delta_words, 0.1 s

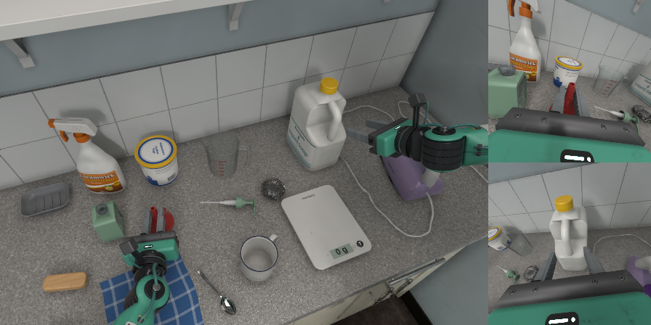R 311 583 585, -47 48 75, 85 0 53, 55. L -195 700 399, -11 13 98, 99 -9 13, 18. Camera 1717, 2 78 63, 100 -3 0

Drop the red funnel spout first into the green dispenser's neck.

R right 0 L left 4 up 21 near 5 tipaway 3 ccw 3 tipright 14 close 1
